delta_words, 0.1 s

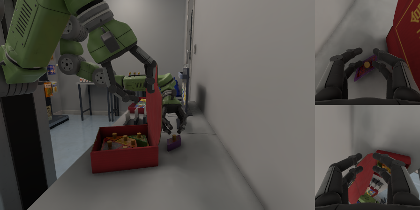R -39 54 384, 44 85 29, -85 50 -17, 24, tips 18 -20 146, 18 20 147, -18 20 147, -18 -20 146. L 71 244 638, 11 66 -75, -99 0 -15, 24, tips 18 20 146, 18 -20 147, -18 -20 146, -18 20 146. Base. Camera 1083, 0 23 97, 100 -1 0

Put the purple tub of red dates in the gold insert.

R right 0 open 1t500500500i500500499m500500501r500500500 L down 15 tipaway 0 open 1i500500500m500500500r500500500 B500500500
